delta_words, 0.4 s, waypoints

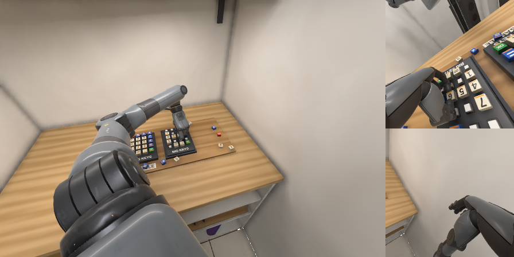R 340 199 134, 0 100 1, 77 0 64, 96, tips 17 -13 122, 29 106 123, 6 107 125, -18 107 121. L -66 568 579, 1 100 3, -50 -2 87, 7, tips 17 -29 107, 25 -61 108, 6 -45 63, -14 -42 56. Base. Head 50 42. Camera 608, 0 66 75, 100 0 0

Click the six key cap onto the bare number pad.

R away 3 tipaway 0 L up 3 tipaway 0 open 4t500503500i500497500m500501501r500501501 B500500500
